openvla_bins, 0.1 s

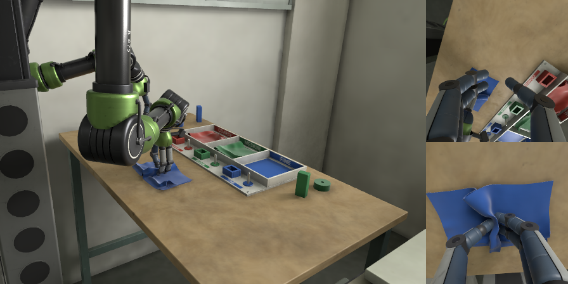R -166 89 1144, -3 94 34, 61 29 -74, 0, tips 0 -13 145, 12 3 146, -12 4 146. L -252 -76 1232, -3 94 35, 46 -29 84, 28, tips 0 23 146, 12 -22 146, -12 -22 147. Base. Camera 513, 4 -93 -35

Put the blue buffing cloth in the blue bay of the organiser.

128 128 128 128 128 128 1 128 128 128 128 128 128 128 128 128 139 131 127 118 112 110 57 128 128 128 128 128 128 128 128 128 128 128 128
